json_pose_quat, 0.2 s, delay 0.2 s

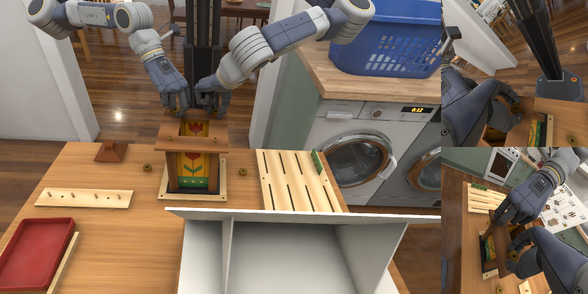R 391 -51 188, 0 -1 -100, 65 76 0, 18, tips 18 30 124, 23 62 125, 6 64 125, -10 40 62, -21 39 56. L 394 58 187, 0 1 -100, 78 63 1, 18, tips 14 -30 124, 24 -63 125, 6 -64 125, -10 -40 62, -21 -40 55. Base. Camera 973 46 577, -74 4 -67, 0 100 6
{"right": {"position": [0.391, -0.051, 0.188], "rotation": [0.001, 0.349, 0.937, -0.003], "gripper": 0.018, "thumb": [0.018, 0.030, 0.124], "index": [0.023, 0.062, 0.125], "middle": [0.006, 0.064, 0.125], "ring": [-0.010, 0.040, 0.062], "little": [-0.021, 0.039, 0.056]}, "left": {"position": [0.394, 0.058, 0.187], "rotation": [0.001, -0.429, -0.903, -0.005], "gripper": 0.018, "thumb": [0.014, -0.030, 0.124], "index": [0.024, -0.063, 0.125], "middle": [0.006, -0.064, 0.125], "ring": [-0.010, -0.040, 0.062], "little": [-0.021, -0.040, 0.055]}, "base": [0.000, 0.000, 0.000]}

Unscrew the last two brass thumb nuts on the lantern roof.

{"right": {"position": [0.392, -0.052, 0.187], "rotation": [0.000, -0.019, 1.000, 0.000], "gripper": 0.003, "thumb": [0.015, 0.049, 0.118], "index": [0.023, 0.053, 0.122], "middle": [0.006, 0.053, 0.121], "ring": [-0.010, 0.040, 0.058], "little": [-0.021, 0.039, 0.054]}, "left": {"rotation": [-0.003, -0.069, -0.998, -0.002], "gripper": 0.003, "thumb": [0.018, -0.050, 0.117], "index": [0.023, -0.053, 0.122], "middle": [0.005, -0.054, 0.121], "ring": [-0.010, -0.041, 0.057], "little": [-0.021, -0.041, 0.052]}}
